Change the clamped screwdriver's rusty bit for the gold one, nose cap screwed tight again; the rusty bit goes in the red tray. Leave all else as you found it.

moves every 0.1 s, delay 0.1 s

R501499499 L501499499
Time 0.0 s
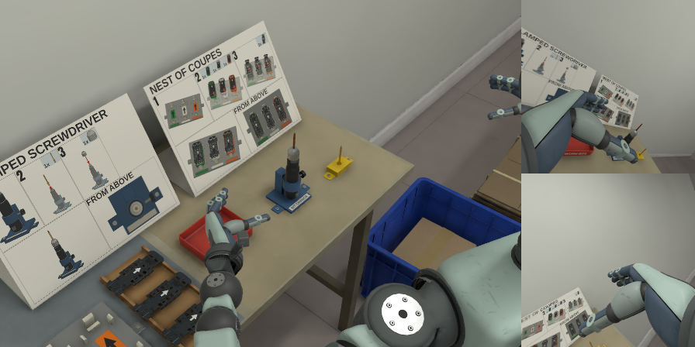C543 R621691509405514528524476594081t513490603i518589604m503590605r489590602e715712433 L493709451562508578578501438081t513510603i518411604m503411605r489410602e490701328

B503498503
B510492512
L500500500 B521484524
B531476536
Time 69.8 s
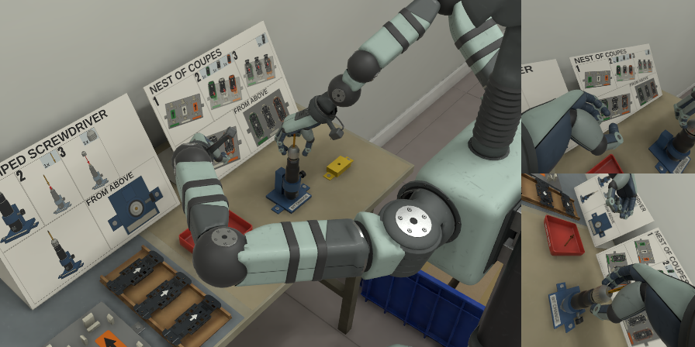C543 R522739524501600500401501512034t513516604i520564605m505563605r492535551e599650544 L480726508556571542560500420008t514475590i515446591m505463562r492466555e487685400

R500499500500444500500r500499503
R501500500500444500500 L501499499
R501500500500444500500
R501500500500445500500
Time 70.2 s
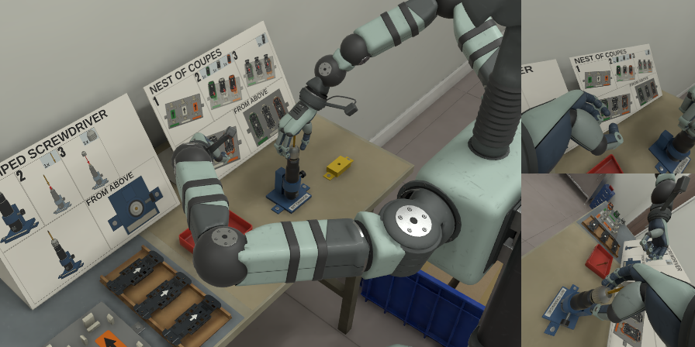C543 R522739524500600500429500430034t513516604i520563606m505563605r492534555e598657548 L480726508556571543560500420008t514475590i515446591m505463562r492466555e487685400

R502500499500445500500
R502500499500445500500
R503500499500445500500
R503499499500445500500
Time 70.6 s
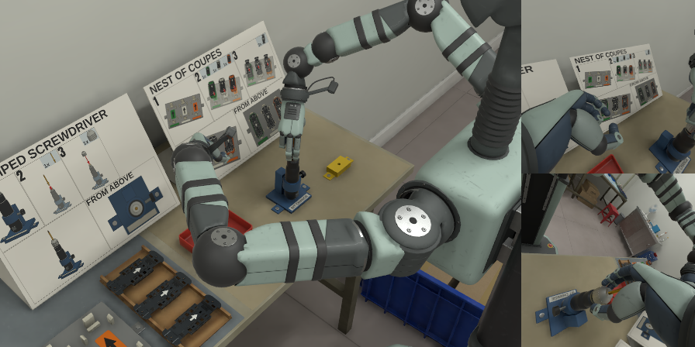C543 R521739524500600500501500400034t513516604i520563606m505563605r492534555e582662539 L480726508556571542560500420008t514475590i515446591m505463562r492466555e487685400

R503499500501445500500
R502500500501445500500i500499500
R502500499500447500500t500503500i500496500m500496500e473518464
R503499499500450500500t500505500i500495500m500495500
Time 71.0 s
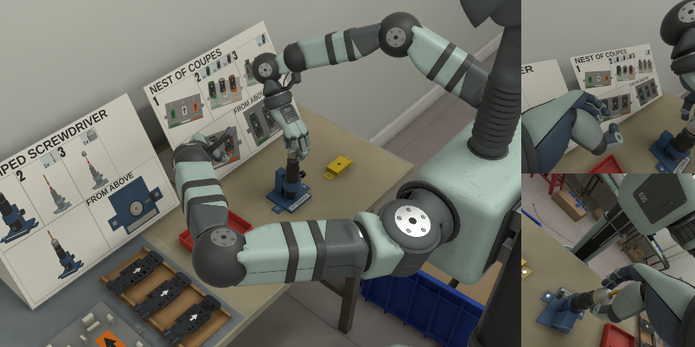C543 R521739524500600500572501430034t513516604i519562606m505563605r492534555e569669524 L480726508556571542560500420008t514475590i515446591m505463562r492466555e487685400

R503499500500460500500i500494500m500495500
R503499500501472500500t500504500i500494500m500495500e491511486
R503500500500485500500t499499500i500494500m500495500
R502500501500494500500i500498500m500495500
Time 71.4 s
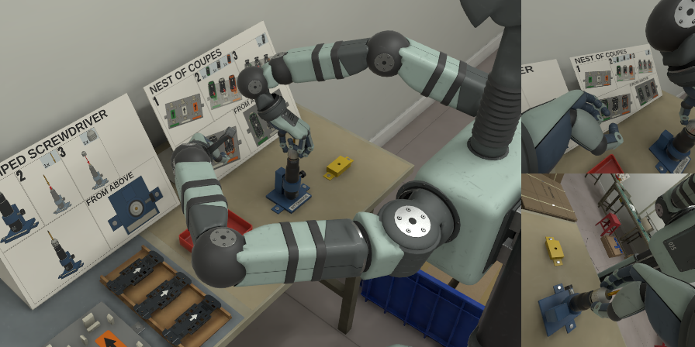C543 R522739524500600500597500476024t513519605i520556606m505556605r492534555e565671517 L480726508556571542560500420008t514475590i515446591m505463562r492466555e487685400

R502500500t500502500i500498500m500500499
Rt500510498i500496498m500497498r500500499
Rt501516496i499492497m500494497r500500497
R502499500500510500500t501513497i499494498m500495499
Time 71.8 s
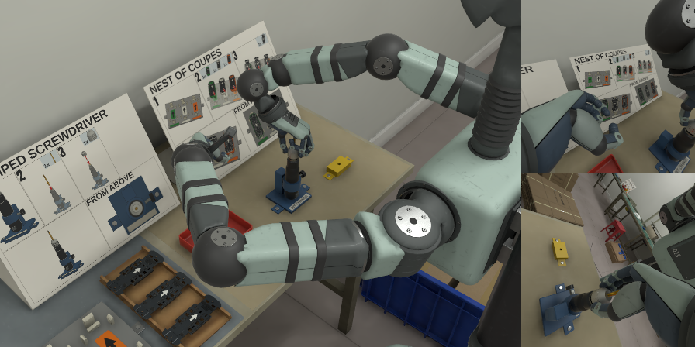C543 R522739524500600500598500478023t513519605i520554606m505555605r492534555e565671517 L480726508556571542560500420008t514475590i515446591m505463562r492466555e487685400

R502499500500524500500i499493498m500494498
R501499500500538500500t501512497r500500498
R501499500500547500500t501513497r500500498
R501499501500553501500r500500498
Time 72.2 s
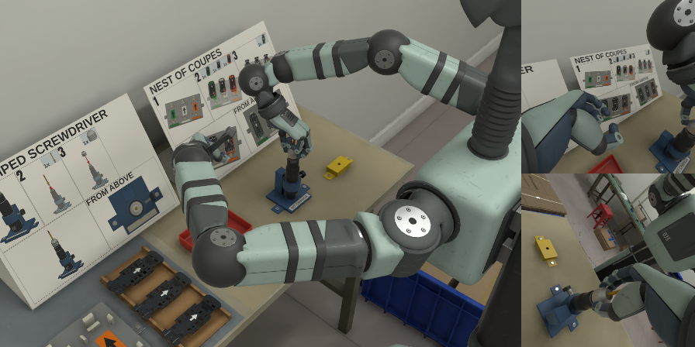C543 R521739524500600500587500450021t512521604i520554605m505555605r492534552e567671522 L480726508556571542560500420008t514475590i515446591m505463562r492466555e487685400

R500499501500554501500t502514497i498492498m499493498r500500498
R500499501500555501500t503516496i498491497m499491497r500500498
R500499501499555501500i498490497r500500498
R500499501499555501500r500501498e538485532
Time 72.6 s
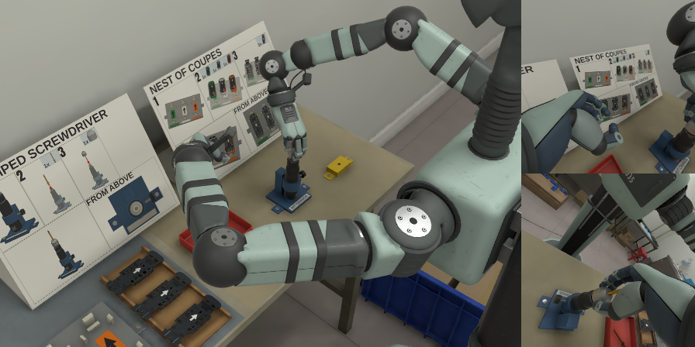C543 R521739524500600501518501402020t513522604i520555605m505555605r492534549e582662538 L480726508556571543560500420008t514475590i515446591m505463562r492466555e487685400

R500498501500555500500
R501498501500554500500
R501498501500555501500e533490518
R501498501500555501500t501515496r500501499
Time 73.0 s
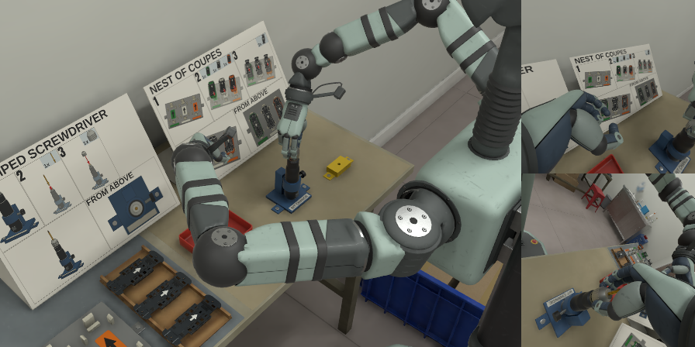C543 R521740524501600500452500412020t513522604i520555606m504555605r492535548e594657546 L480726508556571543560500420008t514475590i515446591m505463562r492466555e487685400

R501499501500554501500
R501499501500554500500
R501499501500554500500
R501499501500555500500
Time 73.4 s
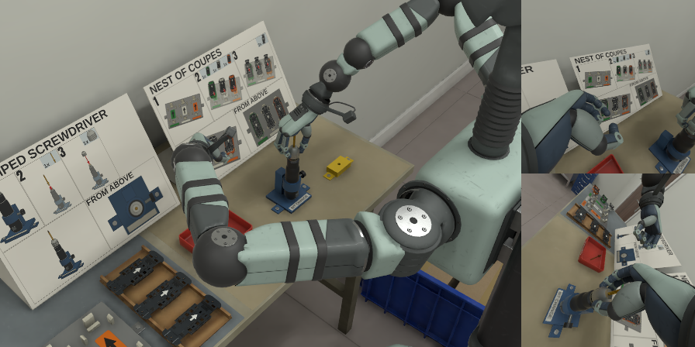C543 R521740524501600500402501482020t513522604i520554606m504555605r492536547e600650545 L480726508556571543560500420008t514475590i515446591m505463562r492466555e487685400

R502499501500555500500e470486464
R502499500500555500500
R502500500500554500500
R502499501500551500500
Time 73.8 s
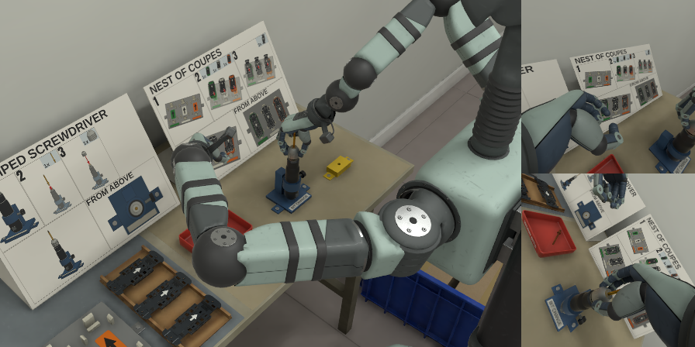C543 R521740524501600500417501556020t513522604i520554605m504555605r492536547e587646528 L480726508556571542560500420008t514475590i515446591m505463562r492466555e487685400

R502499501500547500500t500515496m500493497
R502500500500537501500t500507499i499495499m500496499
R503499500501524501500t501500500i500501500m500500501
R503499500500507500500t501500500m500501500
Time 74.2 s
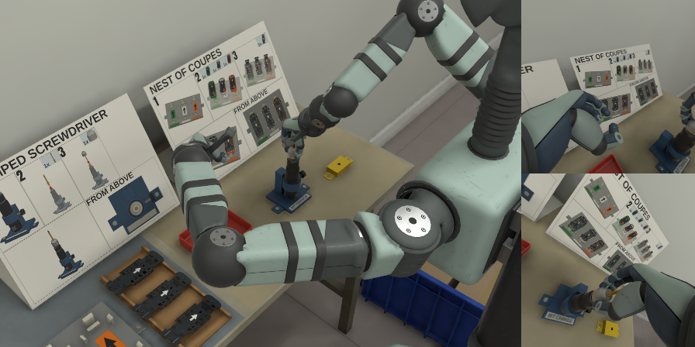C543 R521739524500600500460500592021t512521605i520554605m504555605r492536547e578648517 L480726508556571543560500420008t514475590i515446591m505463562r492466555e487685400

R502499500500490500500t501500500i500501500
R502499501500473500500t500499500m500500499
R502498501500459500500t500498500i500501500m500501500e525492535
R502498500500450500500t500495500i500506500m500506500r500500501
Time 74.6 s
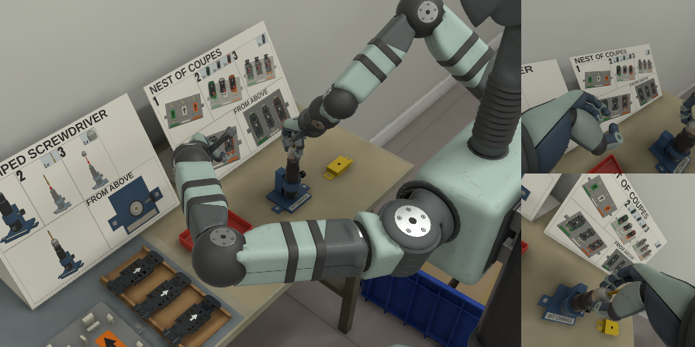C543 R521739524500600500445500583025t513519605i520556606m504556605r492536547e583646523 L480726508556571543560500420008t514475590i515446591m505463562r492466555e487685400

R502498500500447500500t500495499i500508499m500507499r500499504
R502498501500445500500t500497500i500506500m501505500r500498505
R501499500500445501500t499500500i500502500r500498506
R500499500500445501500t500501500i500499500m501500500
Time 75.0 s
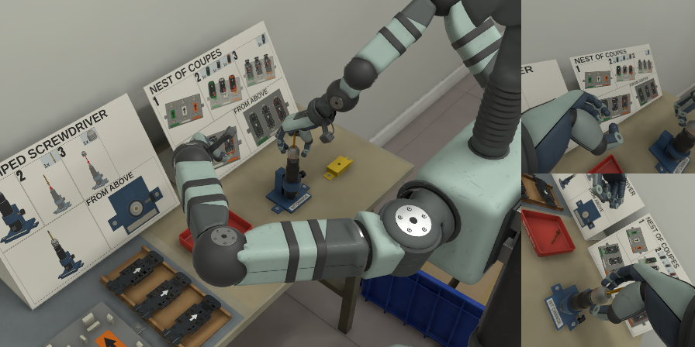C543 R521739524501600500405501531036t513515604i520563605m505563605r492535550e595646537 L480726508556571543560500420008t514475590i515446591m505463562r492466555e487685400

R500499500500444500500r500500503e514521526
R501499501500444500500
R501500501500444500500
R501499500500444501500r500500501
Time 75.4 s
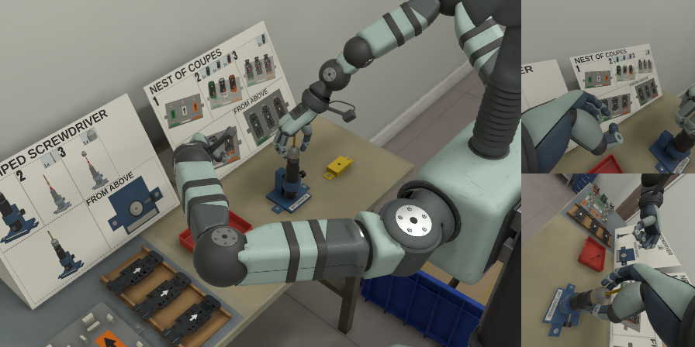C543 R521739524501600500416501446034t513516604i520563605m506563605r492534555e600655548 L480726508556571542560500420008t514475590i515446591m505463562r492466555e487685400

R502499499500444500500
R502500499500445500500
R502500499500445500500
R503500499500445500500
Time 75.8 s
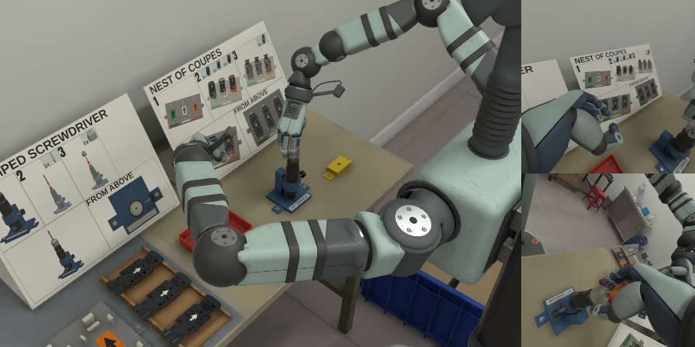C543 R521739524500600500471500404034t513516604i520563605m506563605r492534555e590659544 L480726508556571542560500420008t514475590i515446591m505463562r492466555e487685400

R503500500501445500500
R503500500501445500500
R502499499500445499500
R502499499500447499500t500503500i500496500m500497500
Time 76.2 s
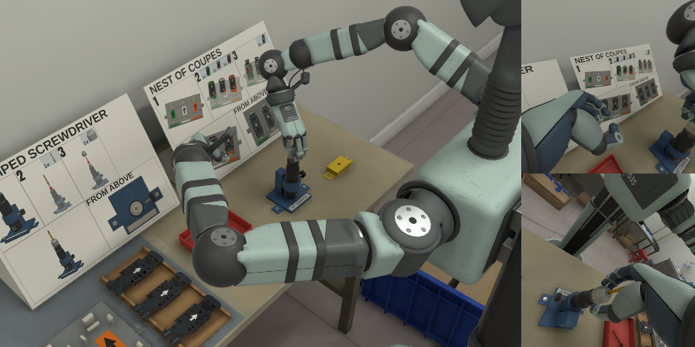C543 R521739524499600500548501412034t513516604i520563605m506563605r492534556e575666532 L480726508556571542560500420008t514475590i515446591m505463562r492466555e487685400

R503500500501450500500t500505500i500495500m500496500e480514468
R503500500501460500500i500495500m500496500
R503499500500472500500t500504500i500495500m500496500
R503499500500484500500t500504500i500499500m500496500
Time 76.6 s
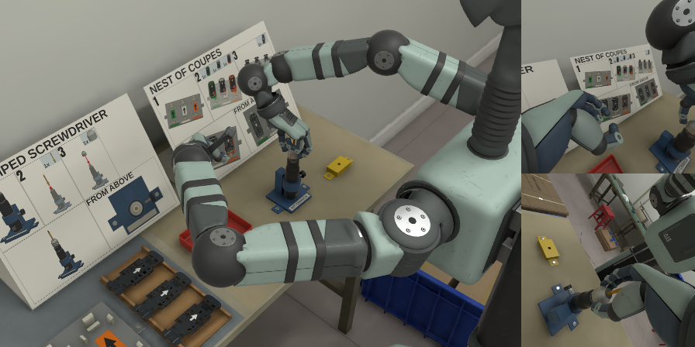C543 R521739524500600501593500464026t513520604i520558605m506559605r492534556e566671519 L480726508556571543560500420008t514475590i515446591m505463562r492466555e487685400

R502499501500494500500t500499500m500496500
Rt500501500i499498500m499500500
Rt500508498i499494499m500497499r500500499
Rt501513497i499492498m500495498r500500497
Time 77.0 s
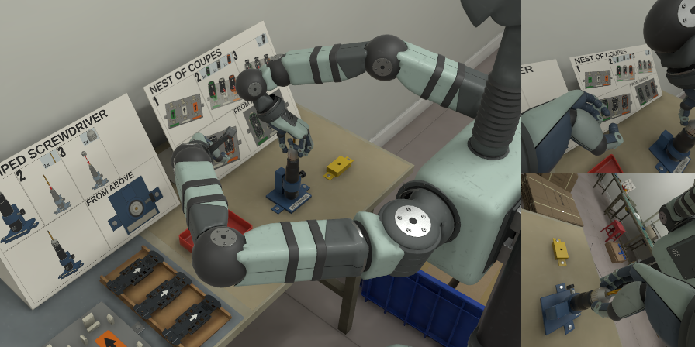C543 R521739524500600500598500478023t513521604i520556606m505557605r492534555e565672517 L480726508556571542560500420008t514475590i515446591m505463562r492466555e487685400

R502500500500509500500
R502500500500524500500i499493498m500494498
R502500500500538501500r500500498
R502499500500548501500r500500498
